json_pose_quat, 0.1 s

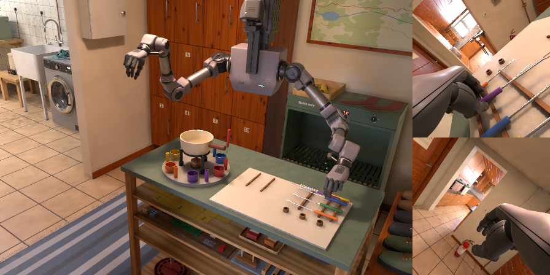R 644 -406 500, 46 -2 -89, 89 9 45, 30, tips 15 25 125, 22 69 125, 5 70 125, -11 40 66, -27 38 59. L 530 540 69, 22 -2 -98, -94 26 -21, 7, tips 15 -36 125, 21 -59 125, 5 -58 125, -12 -41 58, -27 -38 53. Base. Camera 1995 606 931, -83 -38 -41, -43 90 3
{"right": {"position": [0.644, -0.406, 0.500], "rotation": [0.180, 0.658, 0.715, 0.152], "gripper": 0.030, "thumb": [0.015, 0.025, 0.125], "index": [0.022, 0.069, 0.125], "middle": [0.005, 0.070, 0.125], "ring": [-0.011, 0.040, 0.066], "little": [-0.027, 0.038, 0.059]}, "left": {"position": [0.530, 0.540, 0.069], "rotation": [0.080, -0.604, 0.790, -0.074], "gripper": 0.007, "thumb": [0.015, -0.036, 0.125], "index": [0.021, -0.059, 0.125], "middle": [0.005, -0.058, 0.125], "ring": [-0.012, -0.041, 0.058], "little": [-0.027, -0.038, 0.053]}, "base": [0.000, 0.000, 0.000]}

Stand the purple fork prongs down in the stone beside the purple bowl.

{"right": {"ring": [-0.012, 0.041, 0.066]}, "left": {"position": [0.529, 0.492, 0.089], "rotation": [0.138, -0.536, 0.824, -0.119], "gripper": 0.000, "thumb": [0.017, -0.053, 0.118], "index": [0.020, -0.050, 0.122], "middle": [0.005, -0.051, 0.121], "ring": [-0.011, -0.041, 0.056], "little": [-0.027, -0.039, 0.052]}}
